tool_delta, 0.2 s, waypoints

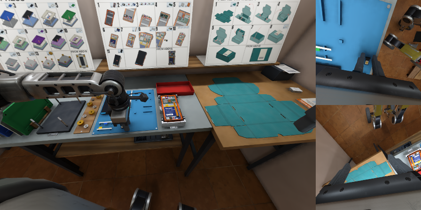R 317 161 98, 0 100 0, -97 0 26, 110. L -130 389 268, 0 100 0, 8 0 -100, 22. Base. Head 15 45. Camera 408, 0 71 71, 100 0 0

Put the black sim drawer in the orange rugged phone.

R500500500 L500500500500500500496 B500500500
